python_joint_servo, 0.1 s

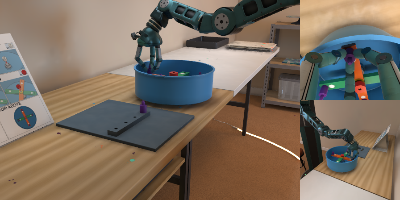R joints -33 56 49 34 -83 123, 554 375 100, 1 0 -100, 4 -100 0, 16, tips 0 -17 151, 14 8 151, -14 8 152. Torso joints 624. Base. Camera -634 684 370, 92 -24 -31, -25 -97 1
arm.servo_j([-0.570, 0.978, 0.856, 0.591, -1.451, 2.141])
arm.gripper.move(0.016)
arm.move_thumb(0.000, -0.017, 0.151)
arm.move_index(0.014, 0.008, 0.151)
arm.move_middle(-0.014, 0.008, 0.152)
torso.move(0.624)
base.move(0.000, 0.000, 0.000)

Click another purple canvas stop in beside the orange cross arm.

arm.servo_j([-0.570, 0.977, 0.858, 0.590, -1.453, 2.142])
arm.gripper.move(0.001)
arm.move_thumb(0.000, -0.005, 0.146)
arm.move_index(0.000, -0.002, 0.143)
arm.move_middle(0.001, -0.001, 0.144)
